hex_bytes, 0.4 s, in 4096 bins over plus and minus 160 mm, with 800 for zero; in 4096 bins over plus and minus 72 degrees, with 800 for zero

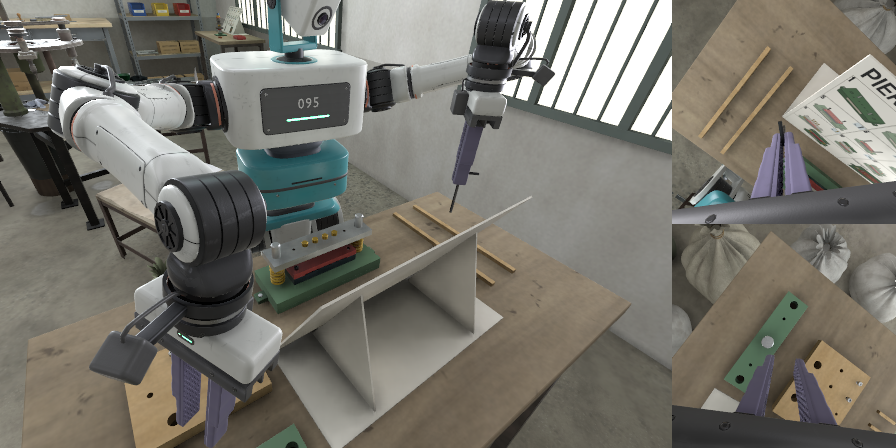R -131 395 180, -18 98 -11, -88 -11 47, 29. L 256 300 601, 0 100 -1, -14 -1 -99, 4. Base. Camera 539, 2 58 82, 100 -4 0

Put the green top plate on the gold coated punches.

8696C4B337F3838AC8C5D8018008008007FA800FFF800800800
